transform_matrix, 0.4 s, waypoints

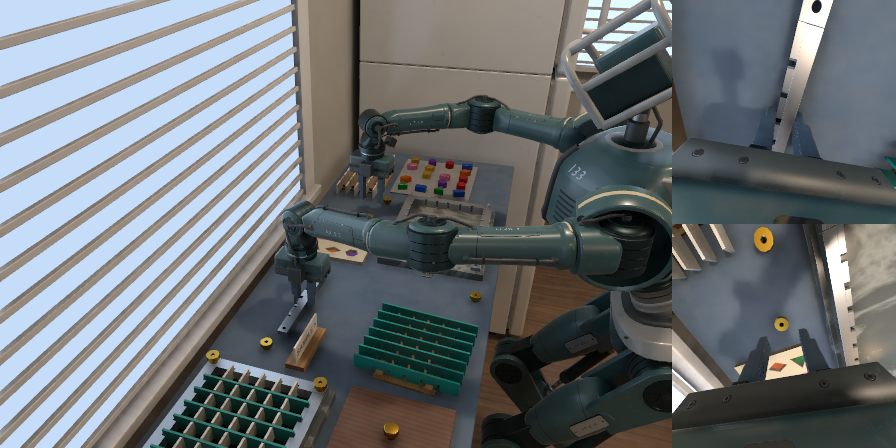R 594 -188 80, 0 0 -100, -99 14 0, 40. L 634 215 14, 0 1 -100, -100 2 0, 22. Base. Camera 234 1137 799, 28 -81 -51, -95 -32 -1
right matrix: -0.137 -0.991 -0.002 0.594 -0.991 0.137 0.000 -0.188 0.000 0.001 -1.000 0.080; gripper: 0.040
left matrix: -0.019 -1.000 -0.001 0.634 -1.000 0.019 0.005 0.215 -0.005 0.001 -1.000 0.014; gripper: 0.022
base: 0.000 0.000 0.000

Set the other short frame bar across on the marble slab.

right matrix: -0.137 -0.991 -0.001 0.594 -0.991 0.137 0.000 -0.188 0.000 0.001 -1.000 0.080
left matrix: -0.070 -0.998 0.000 0.627 -0.998 0.070 0.005 0.207 -0.005 0.000 -1.000 0.076; gripper: 0.010
